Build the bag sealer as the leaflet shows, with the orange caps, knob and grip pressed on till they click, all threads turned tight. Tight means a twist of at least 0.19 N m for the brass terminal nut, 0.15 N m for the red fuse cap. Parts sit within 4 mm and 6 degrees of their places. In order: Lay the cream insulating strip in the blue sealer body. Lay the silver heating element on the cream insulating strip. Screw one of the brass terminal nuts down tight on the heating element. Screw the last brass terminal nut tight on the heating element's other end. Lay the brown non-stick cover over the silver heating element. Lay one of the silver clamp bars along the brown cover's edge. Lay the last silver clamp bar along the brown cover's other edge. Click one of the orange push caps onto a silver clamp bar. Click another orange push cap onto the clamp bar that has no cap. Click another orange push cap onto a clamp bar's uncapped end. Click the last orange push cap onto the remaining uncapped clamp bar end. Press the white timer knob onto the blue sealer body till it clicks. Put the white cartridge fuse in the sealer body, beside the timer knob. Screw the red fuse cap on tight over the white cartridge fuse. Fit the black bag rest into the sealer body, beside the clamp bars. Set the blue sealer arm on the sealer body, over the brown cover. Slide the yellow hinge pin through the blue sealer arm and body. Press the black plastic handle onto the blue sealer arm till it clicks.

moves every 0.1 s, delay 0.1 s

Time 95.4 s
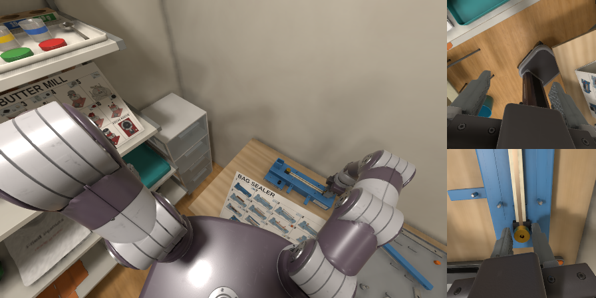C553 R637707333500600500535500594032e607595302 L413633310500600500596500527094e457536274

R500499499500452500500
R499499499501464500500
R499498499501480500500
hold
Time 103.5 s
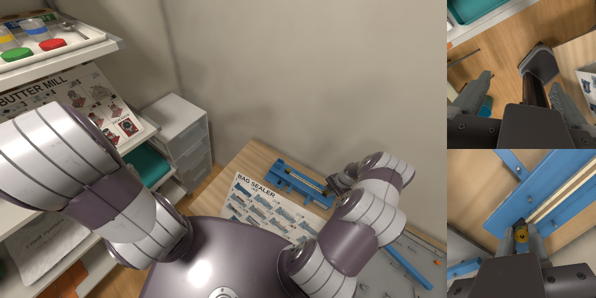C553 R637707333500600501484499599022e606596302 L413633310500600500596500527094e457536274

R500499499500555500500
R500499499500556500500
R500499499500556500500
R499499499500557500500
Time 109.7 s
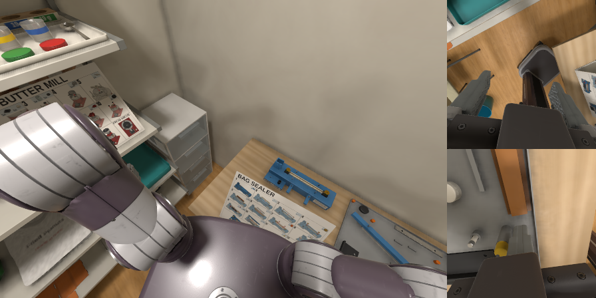C553 R635716217500600500438500421000e618592224 L413633310500600500596500527094e457536274

R499518501
R500518500
R500515500
R500511500499500499500
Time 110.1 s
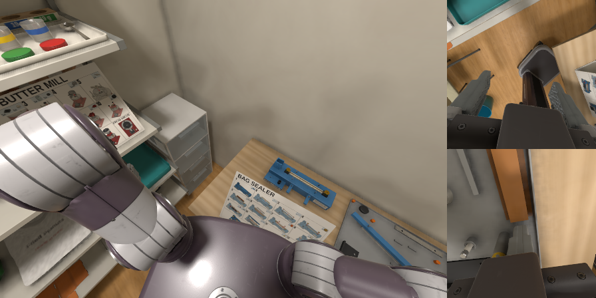C553 R636723217500600500438500421000e620599223 L413633310500600500596500527094e457536274

R499507501
R501503500
R502501499
R506499500
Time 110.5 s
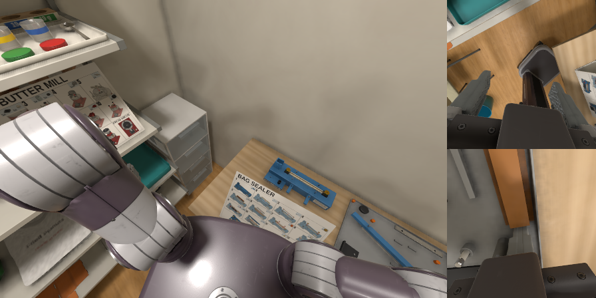C553 R636726217501600500438500421000e620601223 L413633310500600500596500527094e457536274

R510499501
R512499501
R513500501
R513500501
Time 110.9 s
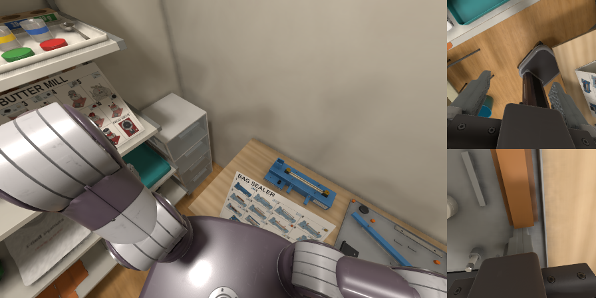C553 R641725217500600500438500421000e621602224 L413633310500600500596500527094e457536274

R513499501
R512499502
R511499502
R505498502
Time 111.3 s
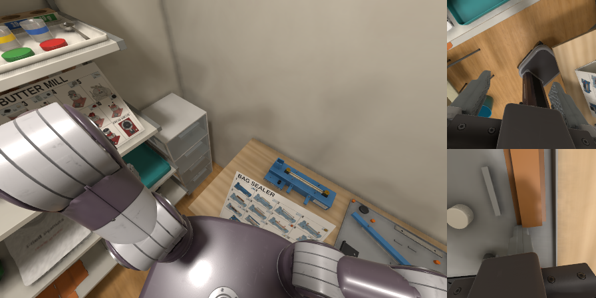C553 R647726217500600500438500421000e623603226 L413633310500600500596500527094e457536274

R500494501
R499484501
R502474497500501500537
R514475482501503500500
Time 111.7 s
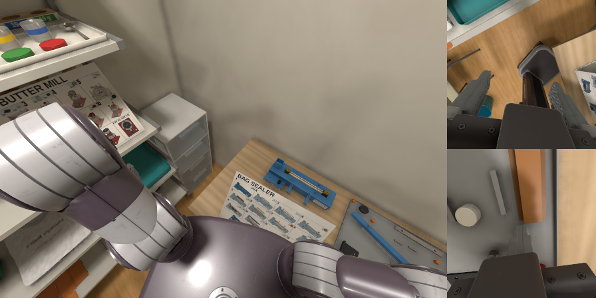C553 R647719217501600500438500422012e622598226 L413633310500600500596500527094e457536274

R528481466501506500500
R534488459500508500500
R532493461500508500500
R523501472500506500500
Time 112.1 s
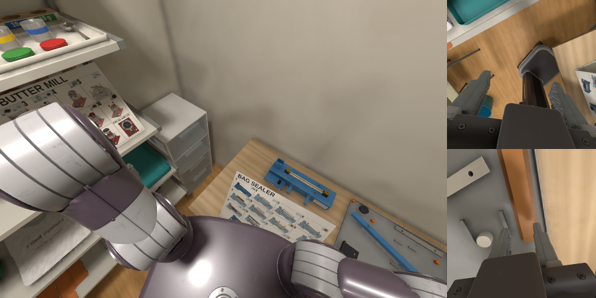C553 R660713201501600501430501428037e622601218 L413633310500600500596500527094e457536274

R513507484499503500500
R505505493
R501501498
hold
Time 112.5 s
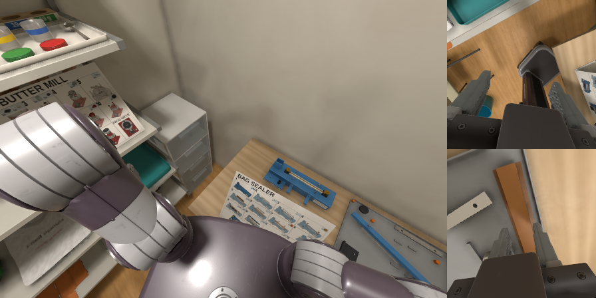C553 R664715196500600500428500430037e622607216 L413633310500600500596500527094e457536274

hold
R499503501500496500500
R498508500500493500500
R498515500500494499500
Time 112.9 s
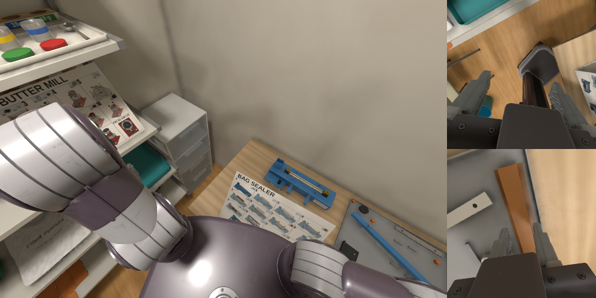C553 R664717196500600500432500427037e622608216 L413633310500600500596500527094e457536274

R499519500
R499517501
R499511501
R499504501
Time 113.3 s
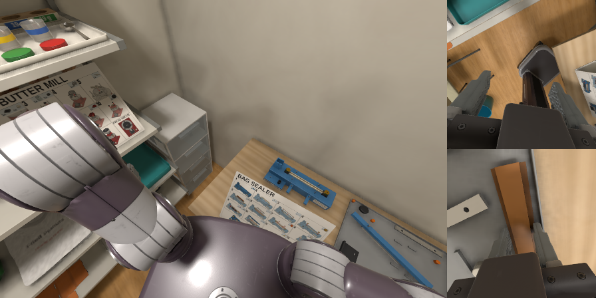C553 R664725196501600501434501425037e622615216 L413633310500600500596500527094e457536274

R499500501499500500463
hold
hold
hold
